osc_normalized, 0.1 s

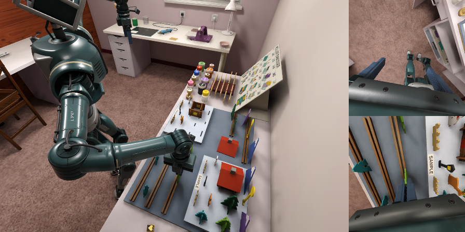R 313 -561 953, 1 0 -100, 74 -67 0, 3. L 338 244 1201, 0 0 -100, 0 -100 0, 110. Base. Camera 162 -849 1601, 29 64 -71, 91 -40 0

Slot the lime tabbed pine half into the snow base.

[0.086, 0.105, 0.014, -0.006, 0.009, -0.015, 1.00, 0.000, 0.000, 0.000, 0.000, 0.000, 0.000, -1.00, 0.000, 0.000, 0.000]
